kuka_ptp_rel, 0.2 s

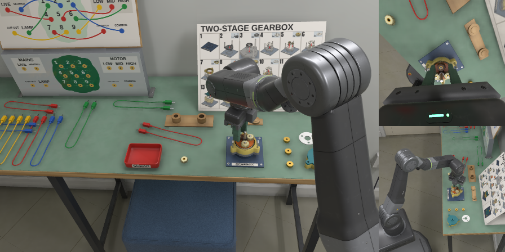R joints -13 36 81 0 63 154, 576 49 77, 0 0 -100, 62 -78 0, 32. Torso joints 405. Base. Camera -88 352 861, 68 -15 -71, -29 -95 -8

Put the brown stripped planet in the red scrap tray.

PTP_REL {A1 0.03, A2 0.42, A3 0.32, A4 0.00, A5 -0.75, A6 -0.02}
